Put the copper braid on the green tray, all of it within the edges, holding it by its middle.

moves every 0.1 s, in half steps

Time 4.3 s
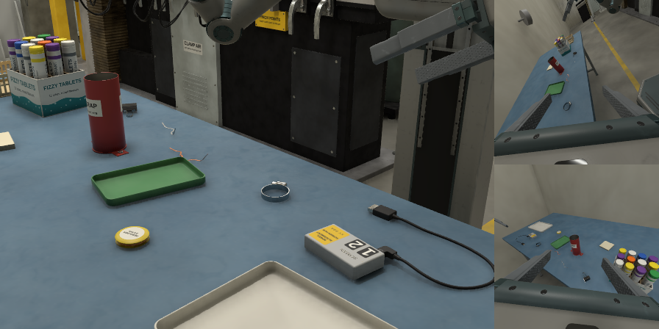C523 R441530567485547413408525530128e481568664 L549551454426549546565539565128e662566455

R502498501 L502498501
R502502501 L502502501
R502516501e498516499 L502516501e497518500
R503534500e498536499 L502534501e497536500
R503552500e501554498 L503552500e499554502
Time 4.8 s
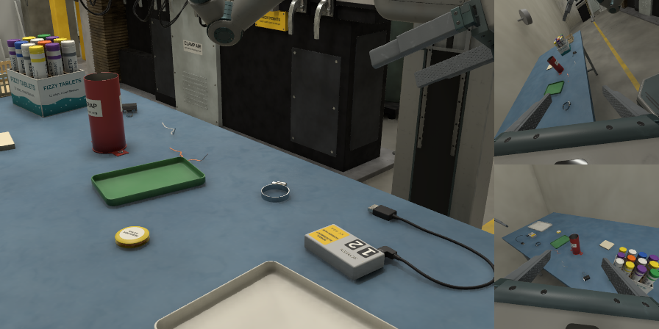C523 R441532567485547413408525530128e481570664 L549553454426549546565539565128e662568456

R503562500e504562498 L503562500e500560503
R502562501e506562499 L503562500e500560503
R503558502e503560500 L502560501e500558503
R503554502e500556500 L502554501e498556499
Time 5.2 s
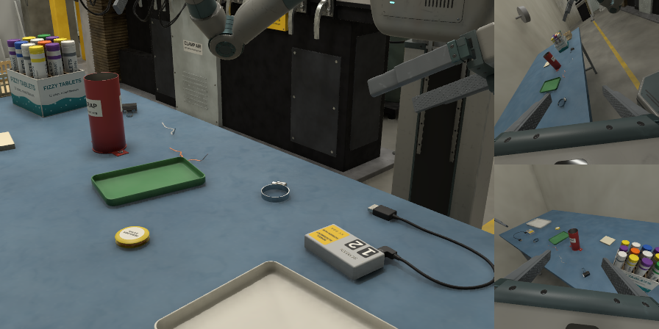C523 R441542567485547413408525530128e482580664 L549564454426549546565539565128e662578456

R503554502e498556499 L502556501e498556499
R502552501e496554499 L502552501e498556499
R502540501e490544500 L502540501e496550495
L503522502
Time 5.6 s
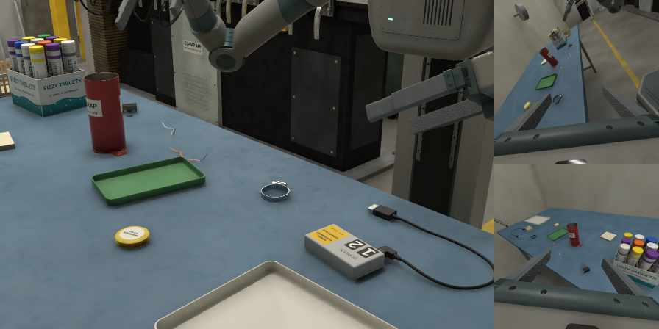C523 R441551567485547413408525530128e481589664 L549572454426549546565539565128e662587456

hold
hold
hold
hold
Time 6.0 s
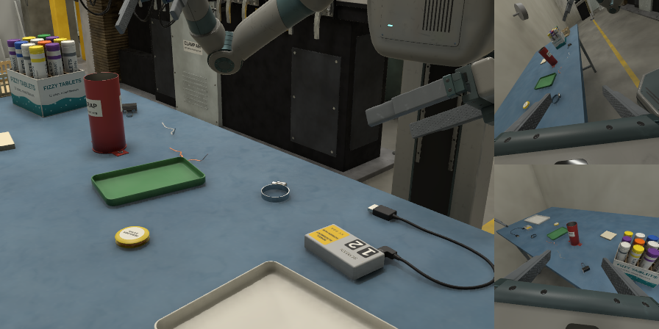C523 R441552567485547413408525530128e481590664 L549573454426549546565539565128e662588455

hold
L486500505
L470500510500502497500
L445500516501504496500
L424498520502506491500
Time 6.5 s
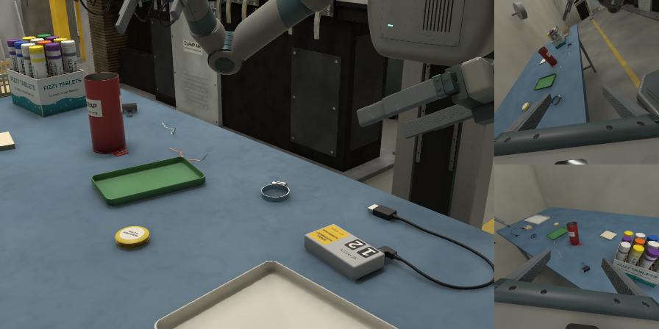C523 R441552567485547413408525530128e481590664 L545574455427549547566538564128e658588454

L403498524501508488500
L387494527501510486494
L377492529502512481500
L371490527501512478489
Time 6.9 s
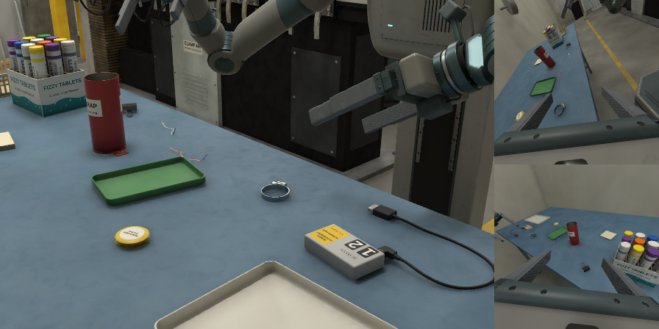C523 R440552567485547413408525530128e481590664 L528573459433554551573532561122e639584451

L370488529501514478500e336442494
L371490527501514478489
L373492529501514478500
L373496529503514477489
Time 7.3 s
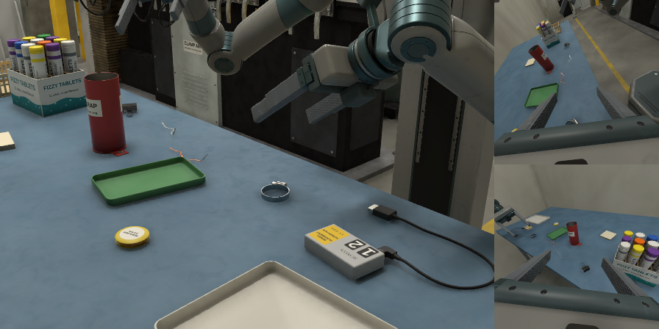C523 R440552567485547413408525530128e481590665 L509572463444560557580522556100e612574450

L373502531501514476500
L375510533501514478488
L379520536500512480500
L385532538501512483493
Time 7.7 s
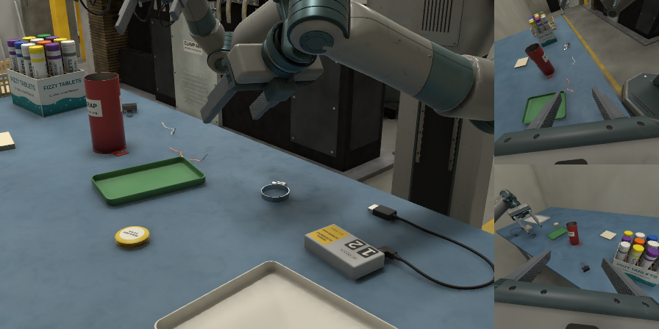C523 R440552567485547413408525530128e481590665 L486573469459566563588509548077e587559456

L400544542499510484500
L417554543500508487500
L441560541499504492500
L461558535499502494500
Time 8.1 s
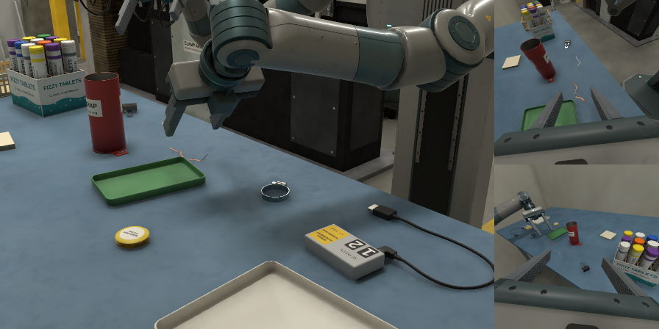C523 R440553567485547413408525530128e481590665 L472580475468568566591502542070e568547469

L478550526
L487536520
L495522514
L500510507
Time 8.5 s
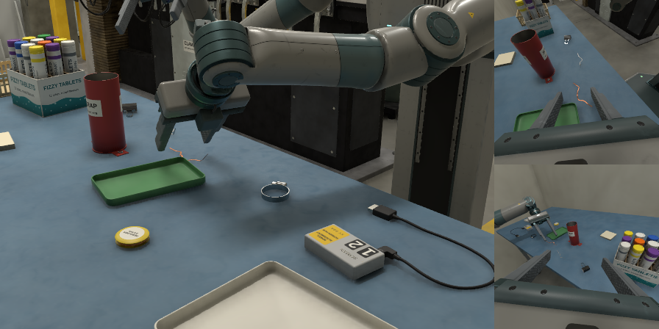C523 R440552567485547413408525530128e481590665 L467588480470569566591500542070e564547473

hold
hold
L504498501
hold
L503498502500500500486
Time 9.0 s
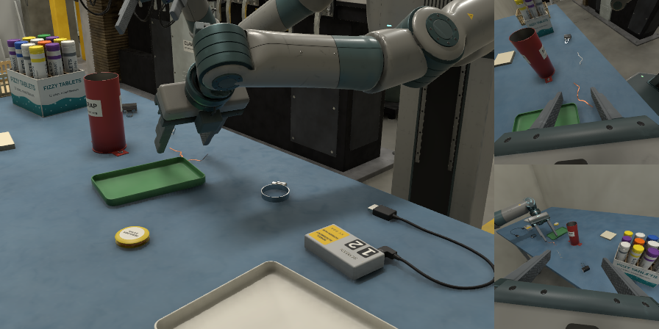C523 R440552567485547413408525530128e481590665 L467589480470569565591500542070e564547473

L502502507
L501504508500500500487
L500508510
L500508510500500500486
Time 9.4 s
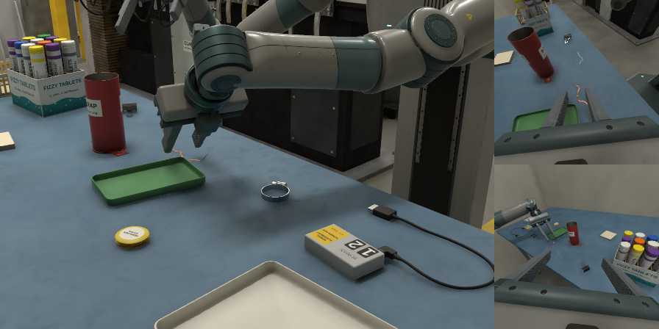C523 R440552567485547413408525530128e481590665 L467590481470569565591500542043e564548474

L500510510
L502510511500500500486
L502510511
L500510510
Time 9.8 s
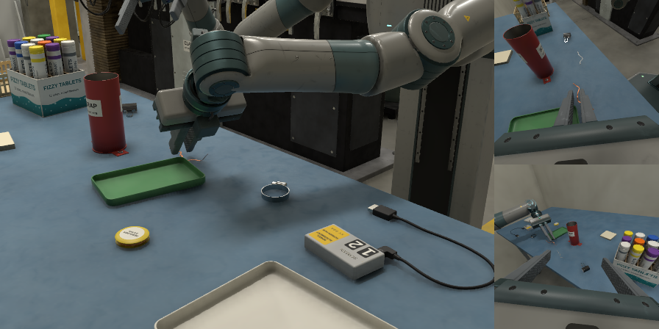C523 R440552567485547413408525530128e481590665 L466592482470569565591500542015e564549475

L501512508
L502512507
L504510505
L504508505
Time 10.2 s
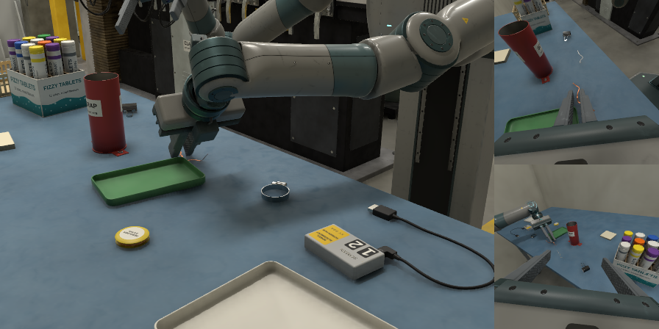C523 R440552567485547413408525530128e481590665 L465594483470569565591500542015e563550475

L504506505
L504506505
L504498501
hold
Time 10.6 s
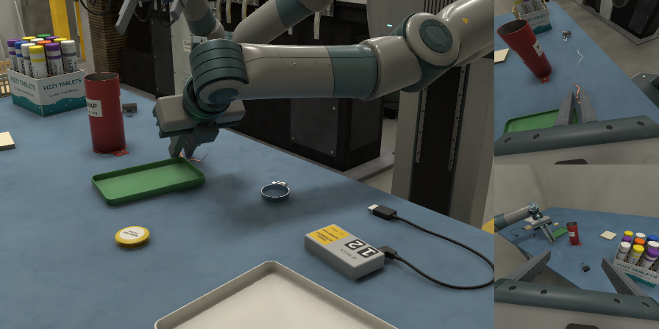C523 R441552567485547413408525530128e481590664 L465595483470569566591500542015e563550476

hold
hold
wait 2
L504498501500498500494
hold
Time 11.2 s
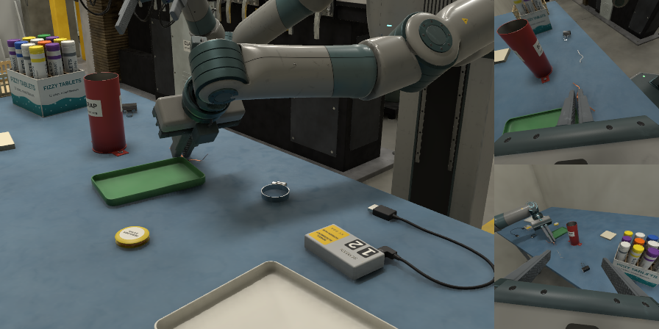C523 R440552567485547413408525530128e481590665 L465595483470569565591500542008e563550475

L506498502500500500492
hold
hold
L505498504498500499500
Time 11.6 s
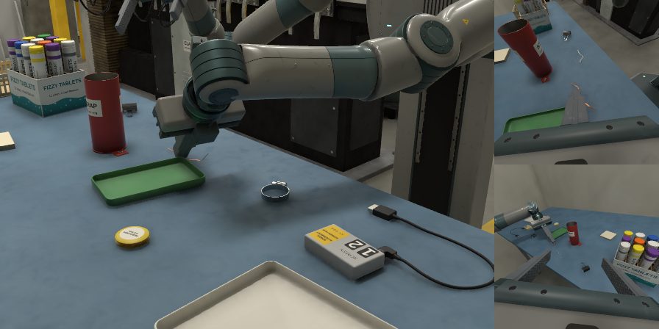C523 R440552567485547413408525530128e481590665 L465595483470569565591500542000e564550475

hold
hold
hold
L504484501
L503468500500498500500
